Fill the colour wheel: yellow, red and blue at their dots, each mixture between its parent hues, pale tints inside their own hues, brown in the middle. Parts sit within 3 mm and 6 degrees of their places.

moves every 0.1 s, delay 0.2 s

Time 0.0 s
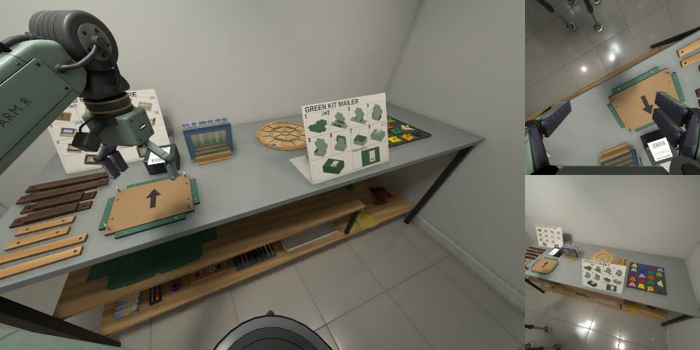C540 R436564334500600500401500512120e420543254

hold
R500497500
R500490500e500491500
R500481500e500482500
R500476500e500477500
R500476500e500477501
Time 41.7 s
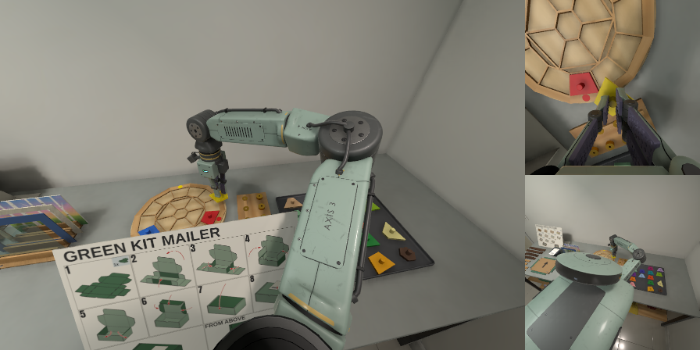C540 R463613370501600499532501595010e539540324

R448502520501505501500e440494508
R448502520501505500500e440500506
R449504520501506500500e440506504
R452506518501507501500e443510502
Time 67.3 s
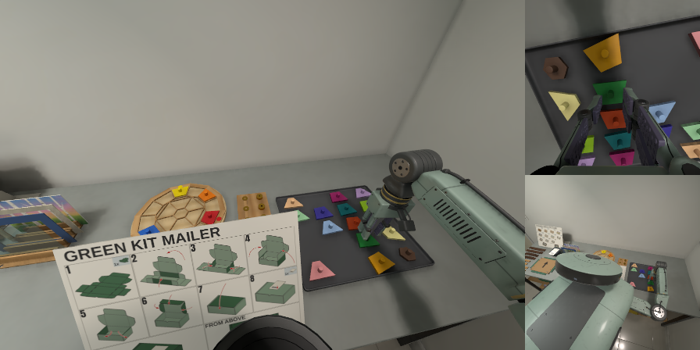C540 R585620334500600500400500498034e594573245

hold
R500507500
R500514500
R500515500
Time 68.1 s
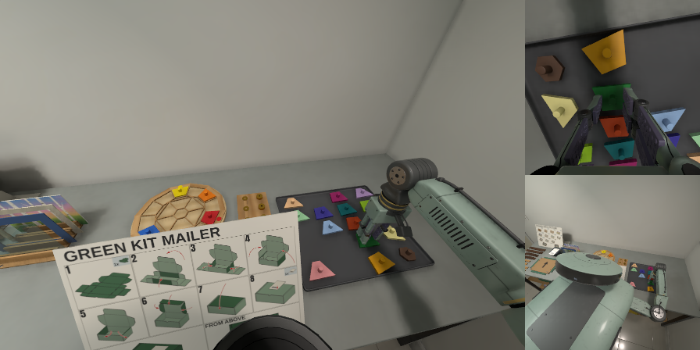C540 R585626334500600500400500497033e594577245

hold
hold
R499486500500502500500
R497472501500506500500e499481503
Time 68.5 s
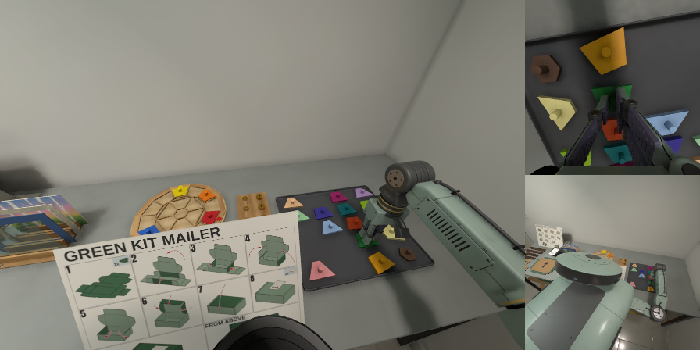C540 R585627334500600500400500497011e594577245

R487465503500512500500e499477508
R474469505500516500500e499481511
R461480508500519500500e499485517
R454493509500519500500e499491519
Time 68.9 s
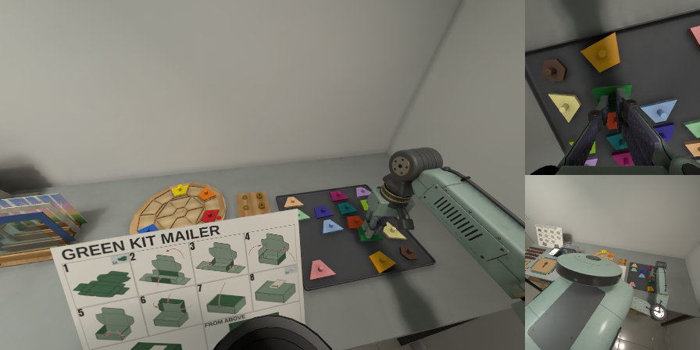C540 R583617335500600500400500506011e594571246

R452498510500519500500e498491523
R452499510500520501500e497490525
R451499509500520501500e496489526
R452499509500520501500
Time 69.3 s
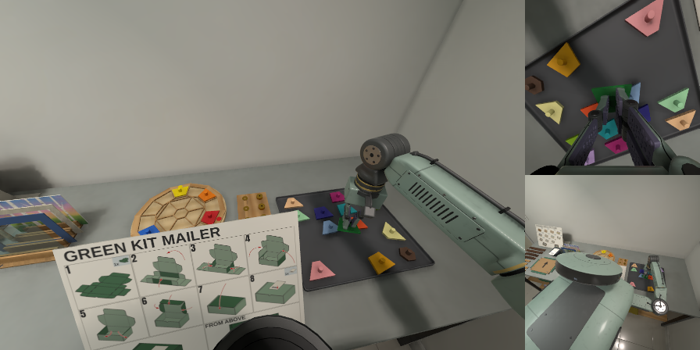C540 R567613338501600500405501530010e593566254

R452499510500520501500
R452499510500520501500
R452499510500519500500e489486534
R451499509500519500500e487484534
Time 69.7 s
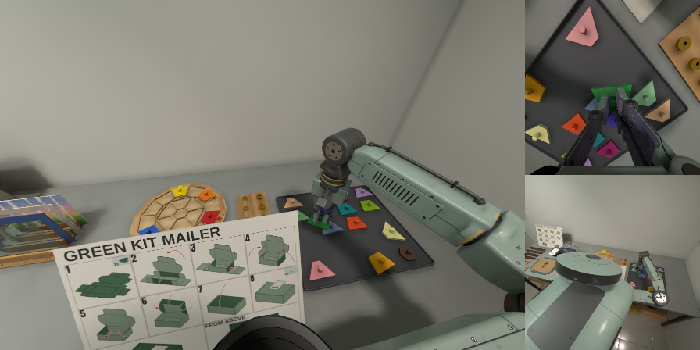C540 R544612343500600500419501559010e591562266

R451499509501520501500e485487534
R451499509501520501500e482487535
R452500508500520501500e480487535
R451500507500520500500e477487536
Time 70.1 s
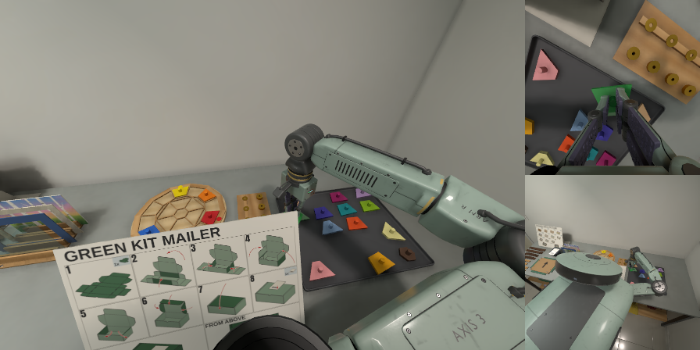C540 R523612347501600500440501580010e585556282

R451500507501520500500e475488535
R452500507501519501500e473488533
R451500508500519501500e470488533
R451500508500520501500e466489533
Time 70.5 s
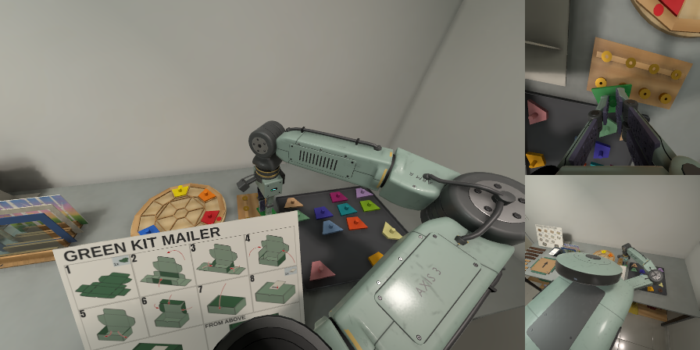C540 R503612350501600500465501594010e575550297

R450500508500521501500e465490531
R450500507501520501500e463491529
R450501507501519500500e461492528
R451501507500517500500e460494526
